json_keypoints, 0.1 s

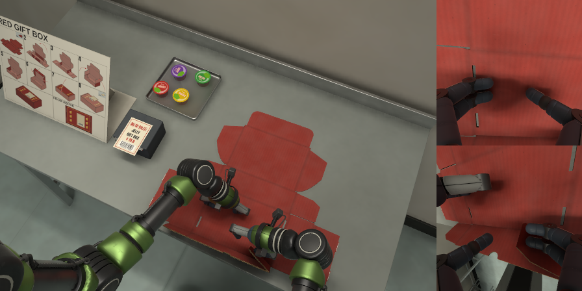R 402 -39 60, -1 40 -92, 3 -91 -40, 48, tips 0 -33 130, 12 32 130, -12 32 131. L 483 63 4, 7 -1 -100, 1 -100 1, 48, tips 0 34 129, 12 -32 130, -12 -32 130. Base. Camera 145 -101 1147, 40 21 -89, 42 -91 -2
{"right": {"points": [403.4, -87.2, 169.8, 401.3, -7.7, 73.7, 403.3, -70.0, 46.2], "thumb": [0.0, -33.0, 129.6], "index": [11.5, 32.4, 130.4], "middle": [-11.5, 32.2, 130.8]}, "left": {"points": [474.3, 64.2, 123.6, 483.0, 29.2, 4.2, 482.3, 97.3, 3.6], "thumb": [0.0, 33.5, 129.5], "index": [11.5, -31.5, 130.1], "middle": [-11.5, -31.9, 130.5]}, "base": [0.0, 0.0, 0.000]}

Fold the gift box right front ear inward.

{"right": {"points": [402.9, -85.9, 168.8, 400.8, -6.0, 73.0, 402.6, -68.3, 45.3], "thumb": [0.0, -33.0, 129.0], "index": [11.5, 32.9, 130.8], "middle": [-11.5, 31.3, 130.8]}, "left": {"points": [471.8, 65.4, 113.2, 480.5, 24.9, -6.3, 479.9, 104.7, -6.7], "thumb": [0.0, 38.5, 131.5], "index": [11.5, -31.5, 130.0], "middle": [-11.5, -44.8, 135.5]}, "base": [0.0, -0.1, 0.000]}
